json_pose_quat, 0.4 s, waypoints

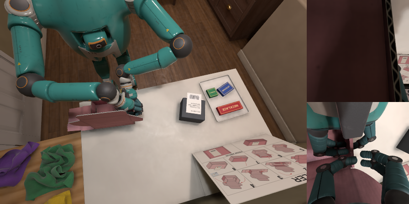R 524 113 74, 16 30 -94, 4 95 31, 6, tips 0 -10 127, 12 13 131, -12 13 131. L 519 97 36, 82 -2 -57, 4 100 1, 4, tips 0 13 130, 12 -8 130, -12 -8 126. Base. Camera 736 159 751, -35 8 -93, 24 97 0
{"right": {"position": [0.524, 0.113, 0.074], "rotation": [0.077, 0.033, 0.985, 0.154], "gripper": 0.006, "thumb": [0.000, -0.010, 0.127], "index": [0.012, 0.013, 0.131], "middle": [-0.012, 0.013, 0.131]}, "left": {"position": [0.519, 0.097, 0.036], "rotation": [0.465, 0.018, 0.885, -0.004], "gripper": 0.004, "thumb": [0.000, 0.013, 0.130], "index": [0.012, -0.008, 0.130], "middle": [-0.012, -0.008, 0.126]}, "base": [0.000, 0.000, 0.000]}

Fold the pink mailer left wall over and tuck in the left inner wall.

{"right": {"position": [0.524, 0.111, 0.054], "rotation": [0.073, 0.034, 0.985, 0.152], "gripper": 0.027, "thumb": [0.000, -0.032, 0.140]}, "left": {"position": [0.520, 0.097, 0.035], "rotation": [0.470, 0.017, 0.883, -0.005], "gripper": 0.003, "thumb": [0.000, 0.014, 0.130], "index": [0.012, -0.009, 0.130], "middle": [-0.012, -0.009, 0.126]}}
